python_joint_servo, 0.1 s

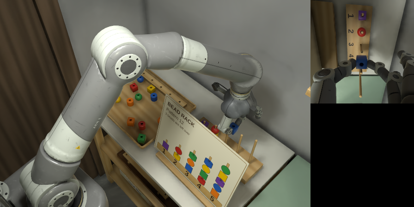R joints 10 35 -13 90 -6 62 -37, 636 -203 174, 5 -1 -100, 99 -12 5, 23, tips 0 -26 175, 30 95 176, 0 20 177, -30 95 176. Torso joints 722. Base. Camera -20 -485 1116, 45 46 -77, 67 -74 -5
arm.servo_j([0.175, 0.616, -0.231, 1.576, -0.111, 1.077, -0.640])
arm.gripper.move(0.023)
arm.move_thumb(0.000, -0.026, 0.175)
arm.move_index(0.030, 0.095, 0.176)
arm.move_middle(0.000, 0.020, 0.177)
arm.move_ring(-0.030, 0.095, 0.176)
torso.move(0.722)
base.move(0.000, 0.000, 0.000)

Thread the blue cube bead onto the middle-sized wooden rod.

arm.servo_j([0.163, 0.616, -0.230, 1.583, -0.110, 1.070, -0.625])
arm.gripper.move(0.008)
arm.move_thumb(0.000, -0.016, 0.172)
arm.move_middle(0.000, 0.008, 0.173)
